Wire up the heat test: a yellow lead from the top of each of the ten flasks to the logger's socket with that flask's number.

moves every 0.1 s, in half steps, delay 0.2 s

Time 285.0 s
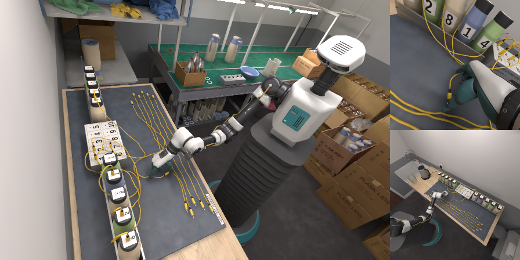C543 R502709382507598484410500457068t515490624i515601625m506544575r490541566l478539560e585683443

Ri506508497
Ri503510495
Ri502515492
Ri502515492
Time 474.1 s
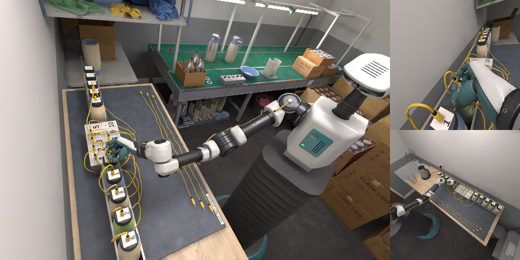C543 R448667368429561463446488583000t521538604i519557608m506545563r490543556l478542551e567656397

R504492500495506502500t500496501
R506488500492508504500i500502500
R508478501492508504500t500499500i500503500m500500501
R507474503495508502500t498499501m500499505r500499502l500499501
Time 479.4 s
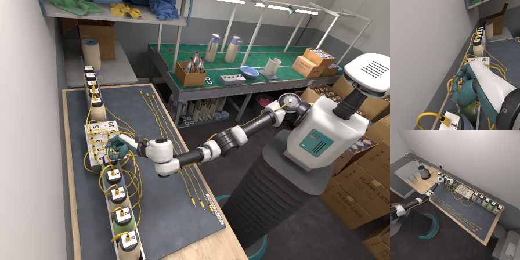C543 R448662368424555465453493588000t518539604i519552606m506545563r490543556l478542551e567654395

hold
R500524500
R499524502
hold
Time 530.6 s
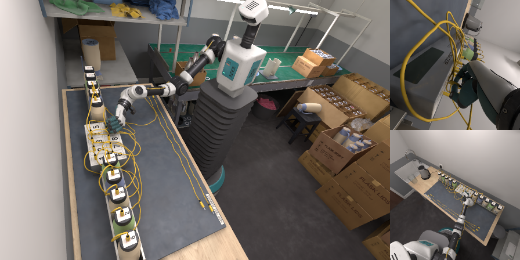C543 R428689423426537443561499421000t518536606i518556608m507546562r490543555l478542550e511667516

R503514503495500496500t504524483i506477482
R505516504495500502500
R508516503498500510500
R506514500507500511500
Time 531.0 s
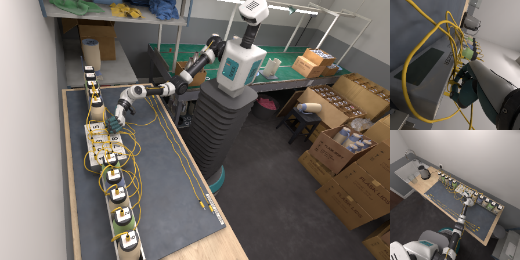C543 R428689423427537442560495421000t517537606i518556608m507546562r490544556l478542551e511667517

R505510498515500505500
R503508499516500497500
R501508498509500488500
R500508500500500487500
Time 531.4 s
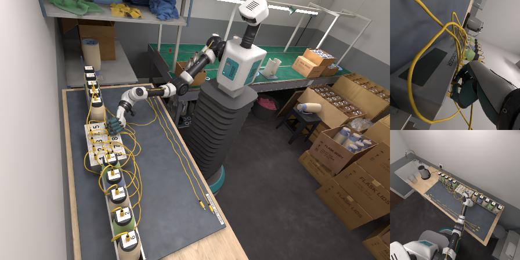C543 R428690423425534443560500420000t516537606i518556608m507546562r490544556l478542551e512668516

R503510503494500498500
R503510503496500505500
hold
hold
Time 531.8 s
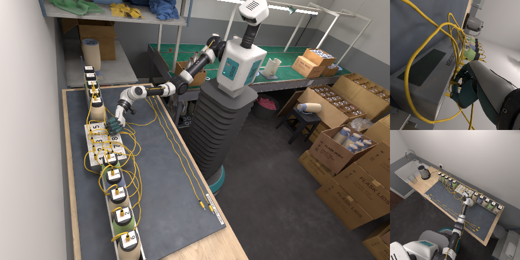C543 R428690423427540444560499420000t516537606i518557609m507546562r490544556l478542551e511666516

hold
R504504501
R502498501
R502494501
R502490501
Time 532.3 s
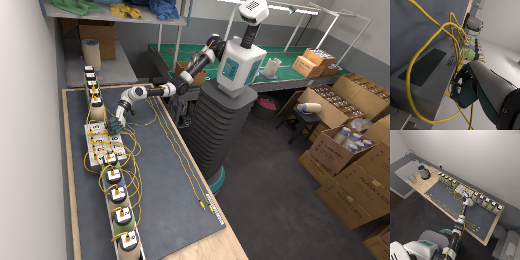C543 R428690423426537444560499420000t516537606i518557609m507546562r490544556l478542551e511667516

R502490501499500502500
hold
hold
Ri506476482
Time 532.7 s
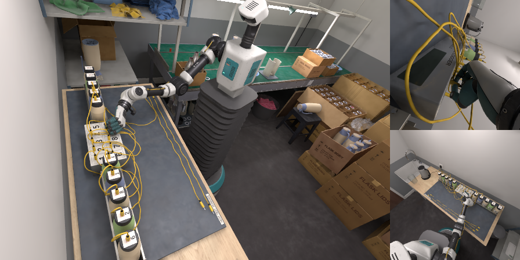C543 R428690423427538444561499420000t517537606i518556609m507546562r490544556l478542551e512667516

R502494501t503517489i504483487m500499503r500499502l501500501
Rt501504496i501496495m500498507r500498506l501499503
R504496501t500494501i499507499m500497509r500498506l501497506
Rt500492502i499508499m500499505l501498507
R509496503t500491503i499508500m500500502r500500502
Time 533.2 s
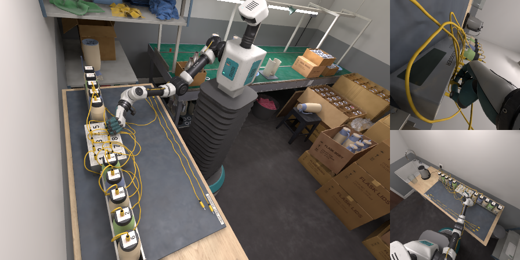C543 R428690423426537444561499420000t517537606i518556609m507545564r490543557l478541551e512668517

R519492511t500496500m500500502r500500502
R533484520i500501501m500500504r500500502
R550474533t500501499i500499501r500500502l500500501
R561468543
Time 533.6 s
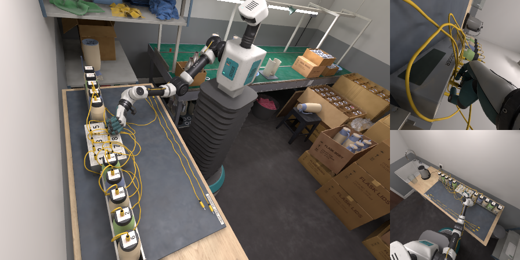C543 R429689424426537444560499420011t518528608i518565607m507543571r490542563l479539559e513669518

R564468547i500499500r500499501
R558470540r500499501
R546476532
R532482522r500499501
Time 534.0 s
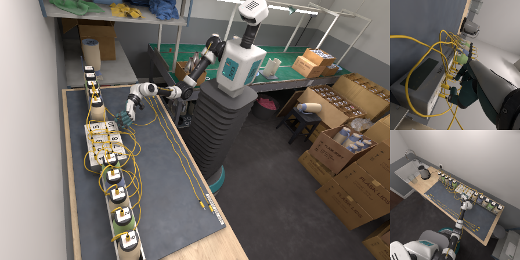C543 R438685431426537444560500420010t518529607i518565608m507543574r490541565l478539560e522680524

R517490511
R508494503
hold
hold
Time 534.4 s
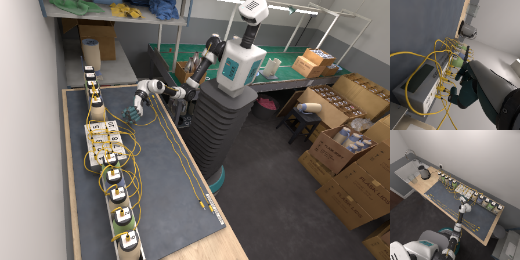C543 R447681437426537444560499420009t518530607i518565608m507543574r490540566l478539560e527684528

B497498500
B489493501
B479487502
B473482502
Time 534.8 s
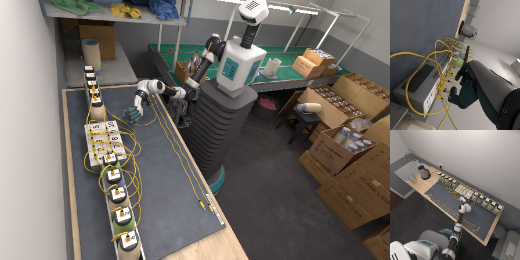C543 R447681438426538444560500420009t518530607i518565608m507543574r490540566l478539560e527684528

B471481502
B475483502
B484490502
hold
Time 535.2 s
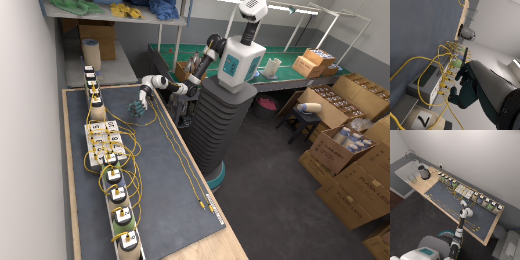C543 R450680450427537443561499421009t518530607i518565608m507543574r490540566l478539560e530684541

hold
hold
hold
hold
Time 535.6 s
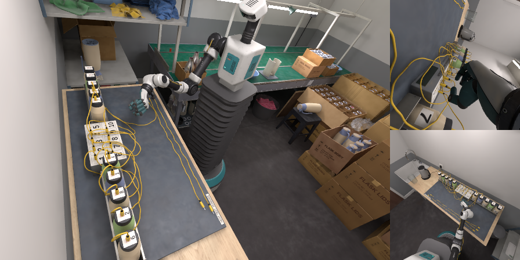C543 R452681453427537443561500421009t518530607i518565608m507543574r490540566l478539560e531684544

hold
hold
hold
hold
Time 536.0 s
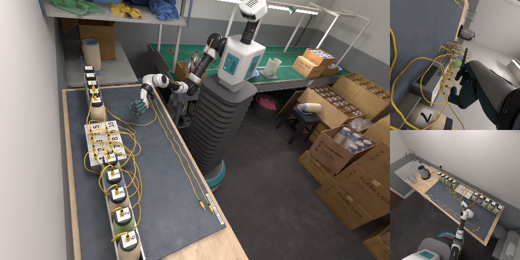C543 R451680454427537443561499421009t518530607i518565608m507543574r490540566l478539560e531684544

hold
R504498518501506498500
R505500543500512496500
R508504571502522490500
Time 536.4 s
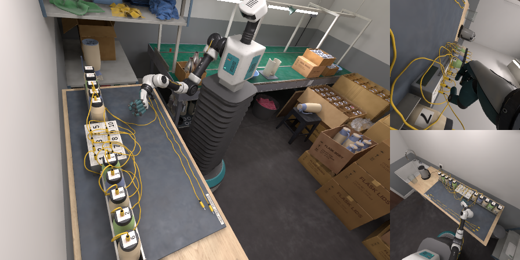C543 R451681453427537443561500421009t518530607i518565608m507543574r490540566l478539560e531684544

R508504588500530487500
R507506603502536484500
R507508612503538482500
R508508616503540482500
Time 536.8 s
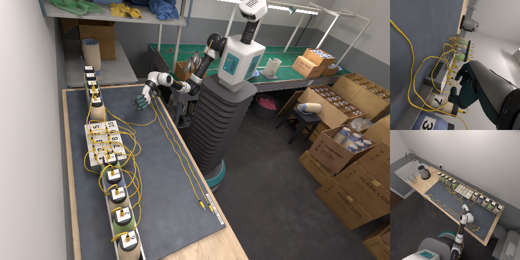C543 R452682470421544457546496411009t518530607i518565608m507543574r490540566l478539560e536689552

R507510618502542484500
R507508618502542484500
R507508618503542482500
R505510617503542482500
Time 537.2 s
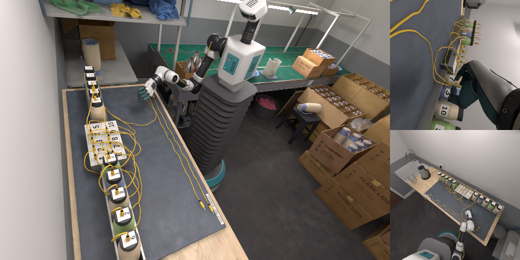C543 R453685495419555480519492402009t518530607i518565608m507543574r490540566l478539560e541694567

R505510617503542482500
R505510617503542482500
R505510617503542482500
R504516615503542482500
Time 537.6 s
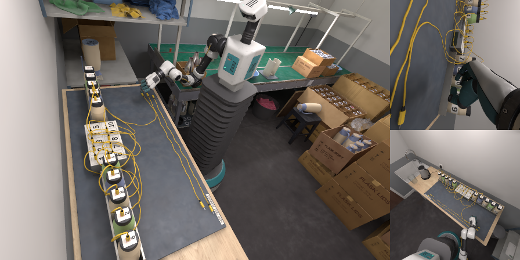C543 R454688517423564501492493401009t518530607i518565608m507543574r490540566l479539560e542693588

R503524608503542482500
R497540576502534484500
R493550542502526488500
R492548510502516494500
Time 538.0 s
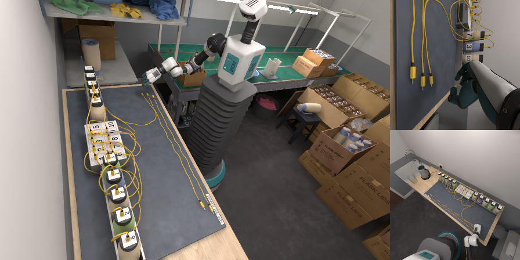C543 R455693545438574525460498408009t518530607i518565608m507543574r490540566l478539560e536682615

R495536492
R499518487
R500506494500500500500
R501500498
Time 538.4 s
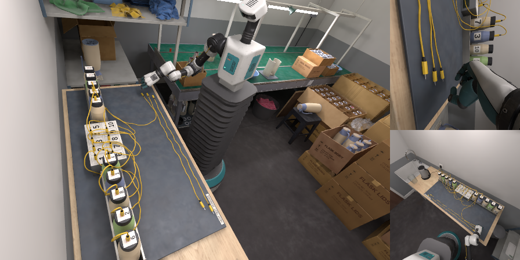C543 R454702547443576531452500413009t518530607i518565608m507543574r490540566l479539560e539684613

hold
hold
hold
hold
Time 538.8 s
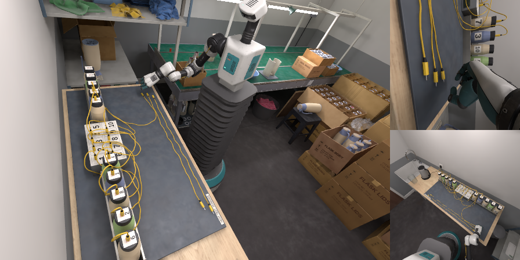C543 R454703547444576531452500413009t518530607i518565608m507543574r490540566l479539560e540685612

hold
R500498496
hold
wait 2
R497510486500496500500
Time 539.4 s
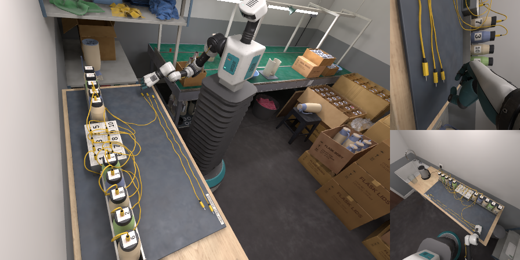C543 R454703547444576531452500413009t518530607i518565608m507543574r490540566l479539560e540685612

R492526476500494500500
R490540471500492500500
R491544473500490500500
R494540483
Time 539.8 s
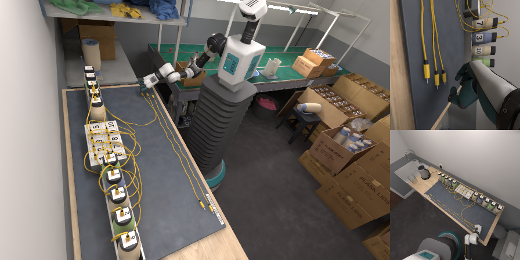C543 R453705545443577530453500412009t518530607i518565608m507543574r490540566l479539560e541687608

R498530493
R503522499
R504516500
R506516500
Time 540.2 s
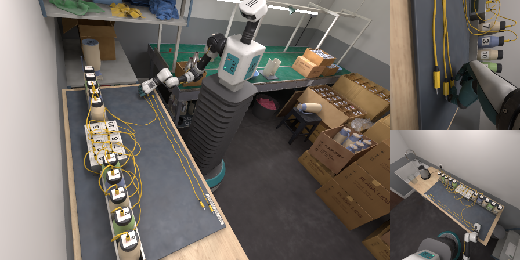C543 R451714541442577527457500410009t518530607i518565608m507543574r490540566l479539560e544690604

R506522500
R506524502
Rt502500500
Rt503500500
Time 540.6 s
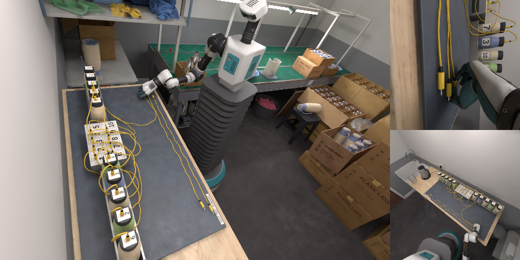C543 R451715541441576526458499409009t516530606i518564607m507543574r490540566l479539560e546690603

R504522501504500495500t504500501
Rt503500500
Rt502504499i500497500m500500499r500501499l500500499
Rt502507498i501494498m500500497r500500497l501500497
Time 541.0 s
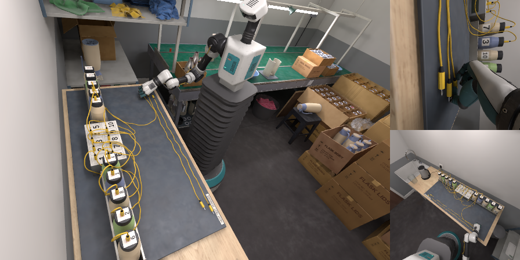C543 R451715541440576526458498409009t516530606i518564606m507543574r490540566l479539560e545690603

Rt502511497i501491497
Rt502510497i501490497m500500497r500500497
Ri501492498m500500497r500500497l501500497
Rt502508497i501492498m500500497
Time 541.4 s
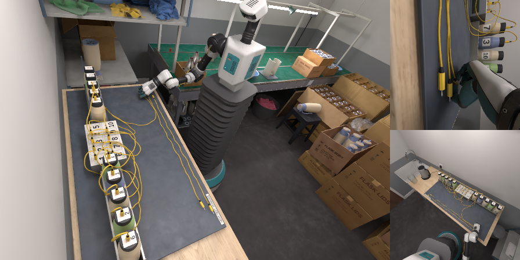C543 R451716540441576526458498409002t516536604i518561604m507543572r490540564l479539557e545690603

Ri502491498m500500497r500500497
Rt503508497m500500497r500500497l500500498
R502514505t503508496i502490497m500500497l500500498
R502506505
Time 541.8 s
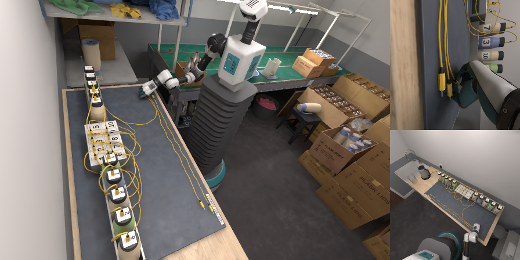C543 R452716540441576526458498409000t516537604i518561605m507543568r490540561l479539555e546690603

R502496505t502509496i501489497m500500497r500501498l500501498
R501486503
R500468500500502500500t502510495m500501498
R499446497t501508496i501493497r499501499l500501499
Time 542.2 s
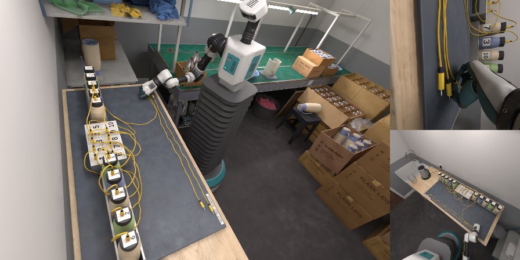C543 R452715541442577527458500409000t517537605i519560606m507543565r490540558l479539552e545690604

R497430497489508500500t501504497i501496498m500502499
R493422497475520497500r500501499
R480424497463530495500r500502499l500501500
R465432496457534495500t500506497
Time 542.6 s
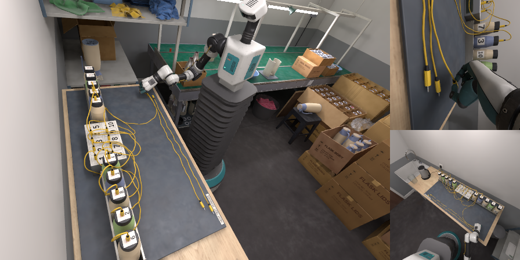C543 R451706541443578526455497411000t518536606i518559607m507544563r490541557l478541551e541688606

R452440493456536497500
R446448491456536497500
R441452491455536496500
R441454491455536496500
